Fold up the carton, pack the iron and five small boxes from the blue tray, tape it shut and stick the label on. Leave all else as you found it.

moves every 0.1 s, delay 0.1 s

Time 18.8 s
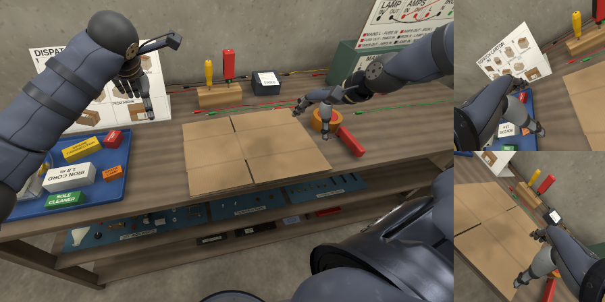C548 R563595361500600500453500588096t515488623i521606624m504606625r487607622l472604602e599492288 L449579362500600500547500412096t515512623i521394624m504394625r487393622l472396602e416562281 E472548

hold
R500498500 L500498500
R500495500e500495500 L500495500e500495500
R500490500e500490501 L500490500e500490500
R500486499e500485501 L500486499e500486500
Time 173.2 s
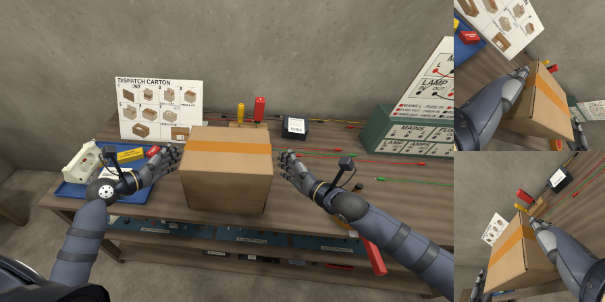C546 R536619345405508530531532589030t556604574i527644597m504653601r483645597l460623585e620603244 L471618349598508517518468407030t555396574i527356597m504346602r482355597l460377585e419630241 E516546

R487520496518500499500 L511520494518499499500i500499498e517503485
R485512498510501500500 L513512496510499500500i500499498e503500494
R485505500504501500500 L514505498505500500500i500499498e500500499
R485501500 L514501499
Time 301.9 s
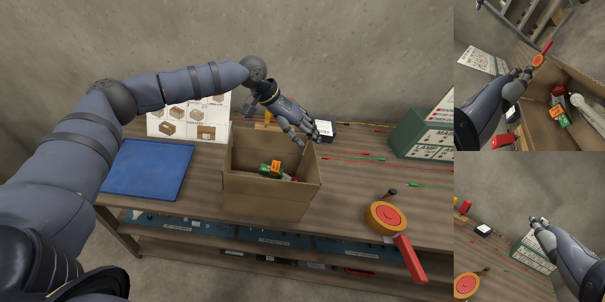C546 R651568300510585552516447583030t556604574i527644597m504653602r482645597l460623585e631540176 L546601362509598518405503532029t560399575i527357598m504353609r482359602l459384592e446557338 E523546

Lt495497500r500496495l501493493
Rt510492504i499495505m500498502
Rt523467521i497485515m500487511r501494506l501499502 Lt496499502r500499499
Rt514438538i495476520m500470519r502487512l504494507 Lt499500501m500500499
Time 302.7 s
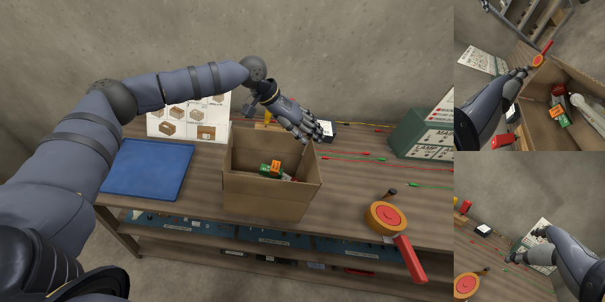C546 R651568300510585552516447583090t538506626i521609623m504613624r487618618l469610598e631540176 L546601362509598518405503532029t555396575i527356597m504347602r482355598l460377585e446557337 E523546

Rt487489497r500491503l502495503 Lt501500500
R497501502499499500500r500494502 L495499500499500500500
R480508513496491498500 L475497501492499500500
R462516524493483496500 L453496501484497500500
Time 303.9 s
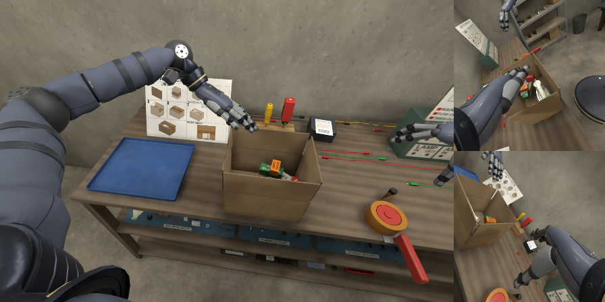C546 R606587328495596526448475582096t515488623i521606624m504606625r487607622l473601604e634581227 L491595360493598481401496516029t555396574i527356597m504347602r482355598l460377585e411555326 E523546

R454520530492479495500 L447499496509496518500t501501500
R453520529492479495500 L450510496511497518500t501500500
R453519529492479496500 L461528496512499515500
R453519530492480496500 L474540497512502511500
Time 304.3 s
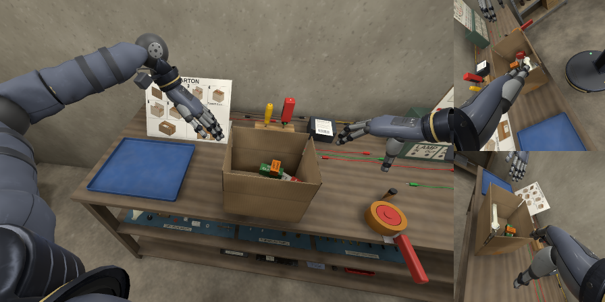C546 R587595339496599513425488565096t515488623i521606624m504606625r487607622l473601604e626583247 L471597359471596494404472508030t556396574i527356597m504347602r482355598l460377585e402553320 E523546

R453519531492480496500 L487529498507502506500t499500500
R456518528492481496500
R473511516495488497500
R492503504
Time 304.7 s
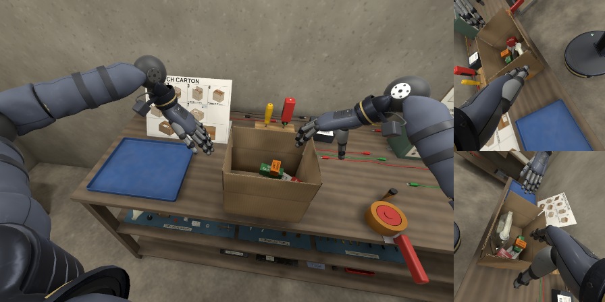C546 R568603351499600499409500541096t515488623i521606624m504606625r487607622l473601604e610579269 L465607358464593503407464507029t555396574i527356597m504347602r482355598l460377585e398555315 E523546

R502499498501500500500
hold
R501500500
L499501501
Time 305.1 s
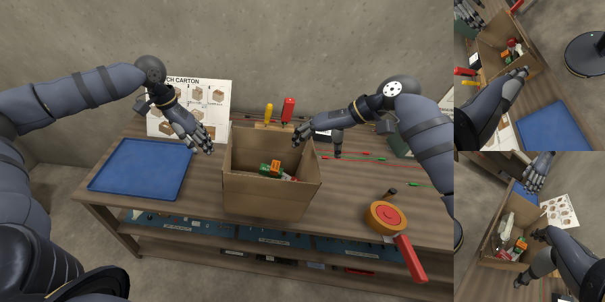C545 R568603351500600500408500540096t515488623i521606624m504606625r487607622l473601604e607579272 L465607359464593503407464507030t555396574i527356597m504347602r482355598l460377585e397555316 E523546

L498502502
hold
L500500500e499496501
hold
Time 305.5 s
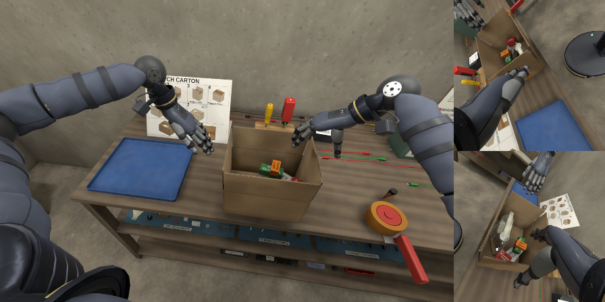C546 R568603351500600500408500540096t515488623i521606624m504606625r487607622l473601604e608579272 L465607359464593503407464508030t555396574i527356597m504347602r482355598l460377585e398555315 E523546

L500500500
hold
L504506500
L513519500
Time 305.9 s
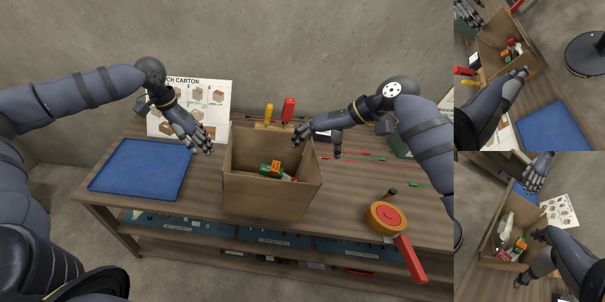C546 R568604351500600500408500540096t515488623i521606624m504606625r487607622l473601604e608579272 L466609359464593503407464507030t555396574i527356597m504347602r482355598l460377585e398555316 E523546

L521524499
L525517498
L526509498
L525506496
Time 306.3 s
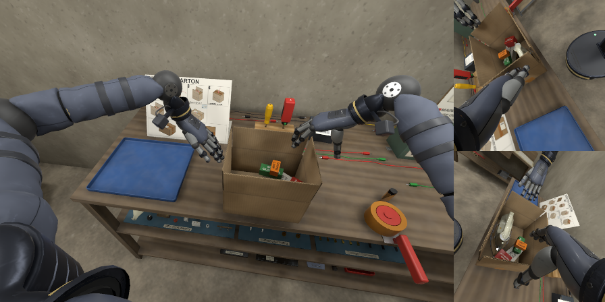C546 R568604351500600500408500540096t515488623i521606624m504606625r487607622l473601604e607579272 L475616358464593502407464507030t555396574i527356597m504347602r482355598l460377585e402557320 E523546

R498507496500496500500 L522507496501500499500m500500501
R494522490500489500500 L520512496500501497500m500499499
R490532487500484500500 L517518497499501497500m500497497
R487533486500484500500 L512520498500500497500m501495495
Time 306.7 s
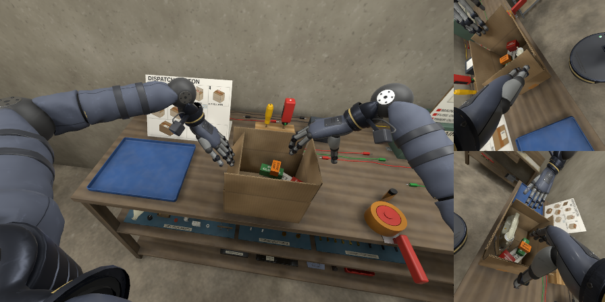C545 R566610349500600500405500530096t515488623i521606624m504606625r487607622l473601604e607581272 L484620357467594503406467507028t555396574i527356597m504351606r482355598l460377585e408559324 E523546

R482526489500488500500 L508521498500500497500m501496496
R473513496500494500500 L506520498500501497500m500496496e502504501
R467505503500498500500 L505518498500501498500m500497496
R467506505t501501500e485501510 L505516499499500498500m500497496
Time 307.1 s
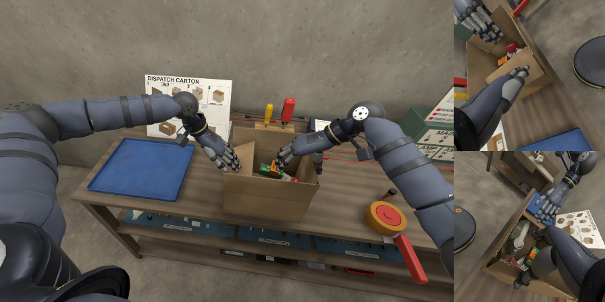C546 R556619345500600500401500515096t514486622i521606624m504606625r487607622l473601604e603587271 L487628357473596503404472507030t555396574i527356597m504346602r482355598l460377585e409562324 E523546

R469511505e485503509 L505516499499500498500
R471516505t501504502e484506507 L503517499500501497500
R473522504t500508503 L501514499500501498500m500498497
R478527504t501510503 Lm500497496
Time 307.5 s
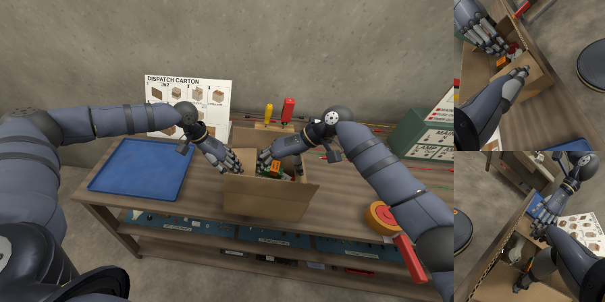C546 R543624348501600500401501515096t515481620i521606624m504606625r487607622l473601604e596588275 L489635357478598502403478508030t555396574i527356597m504346602r482355598l460377585e409565324 E523546

R485529503500500501500t501511504 Lm501498497
R491526502t501511504 L501502500m501497496
R494520500t500511504 Lm501499497
R498511500t500512504 Lm500498495
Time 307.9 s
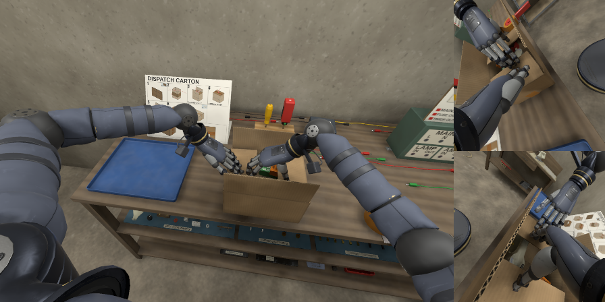C546 R537635348501600500401501515096t515485622i521606624m504606625r487607622l473601604e590593276 L489636356479598502403478508030t555396574i527356597m504346601r482355598l460377585e409565324 E523546

Lm500498497
Rm500501500 Lm500498498
Rt500507502m499502500
hold
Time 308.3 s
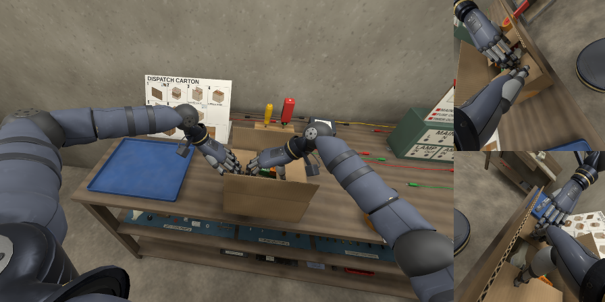C546 R536636349500600500401500515096t515490624i521606624m504605625r487607622l473601604e590594276 L489636356477597502403477508030t555396574i527356597m505345601r482355598l460377585e409565324 E523546

Rt500505501
Rt500504501 L500499500m500501501
Rm500503500
Rt500503501 Lm500501501
